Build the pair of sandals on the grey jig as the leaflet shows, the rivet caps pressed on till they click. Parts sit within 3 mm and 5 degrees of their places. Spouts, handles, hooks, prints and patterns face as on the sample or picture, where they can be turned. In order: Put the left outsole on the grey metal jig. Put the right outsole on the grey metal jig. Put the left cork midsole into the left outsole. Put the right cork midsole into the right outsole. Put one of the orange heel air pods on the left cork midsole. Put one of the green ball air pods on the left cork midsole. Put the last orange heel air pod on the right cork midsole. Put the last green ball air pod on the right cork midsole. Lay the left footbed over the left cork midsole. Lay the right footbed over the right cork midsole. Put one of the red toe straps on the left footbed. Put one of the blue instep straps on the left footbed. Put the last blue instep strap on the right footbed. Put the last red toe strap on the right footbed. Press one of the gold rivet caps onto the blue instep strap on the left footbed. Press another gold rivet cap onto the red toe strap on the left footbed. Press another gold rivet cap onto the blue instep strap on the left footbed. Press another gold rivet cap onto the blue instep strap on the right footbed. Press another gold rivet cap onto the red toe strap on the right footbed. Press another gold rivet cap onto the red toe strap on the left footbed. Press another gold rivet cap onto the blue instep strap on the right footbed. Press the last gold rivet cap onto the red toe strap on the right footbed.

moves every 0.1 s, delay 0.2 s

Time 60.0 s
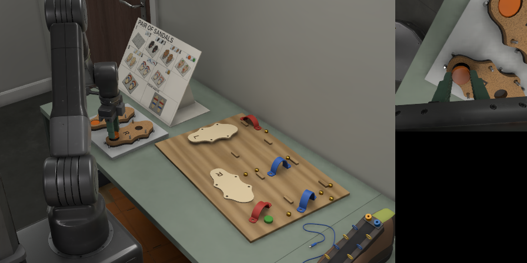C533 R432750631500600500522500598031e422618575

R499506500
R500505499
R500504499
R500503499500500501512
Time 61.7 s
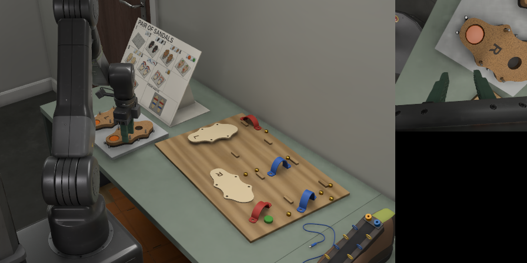C533 R452745616499600500522500598043e435610566

R549499459
R550499459
R550499459
R550499460
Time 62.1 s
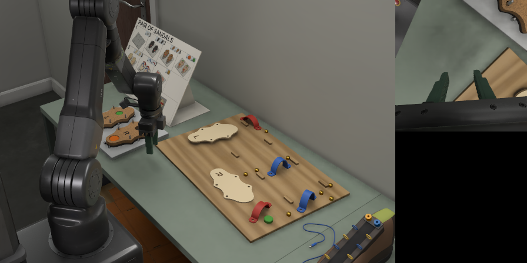C533 R473745599499600500522500598038e449606559

R550499460
R550499460
R549499459
R549499459
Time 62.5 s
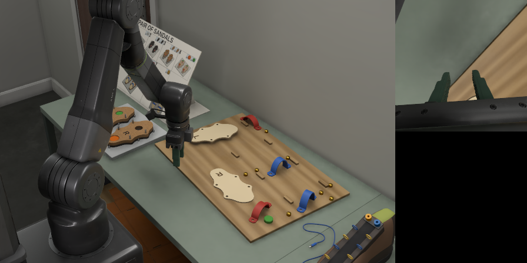C533 R495745582499600501522500598038e463605551

R550499460
R550499460
R550499460
R550499460
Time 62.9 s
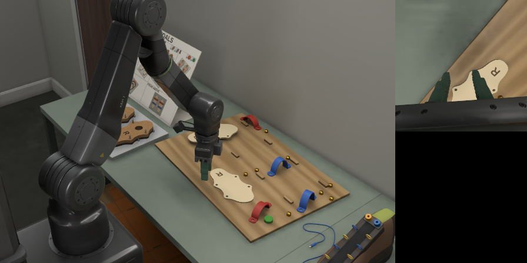C533 R517745564499600501522500598038e477606542

R550499460
R550500460
R549503462
R545507465
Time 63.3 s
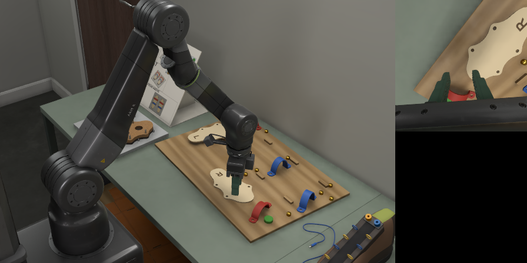C533 R539744546499600501522500598038e490610533

R531513475
R515516487
R505510496
hold
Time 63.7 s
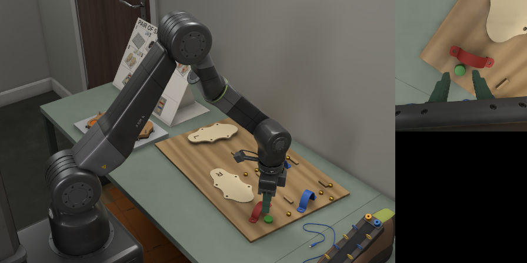C533 R556750533499600500522500598038e501617527

hold
hold
hold
R498500500
R498500501
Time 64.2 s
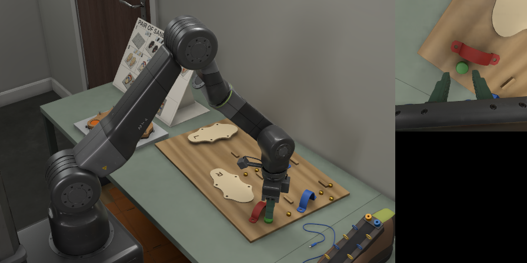C533 R556751533500600500522500598038e502617528

R498499502
hold
hold
hold
R499509500
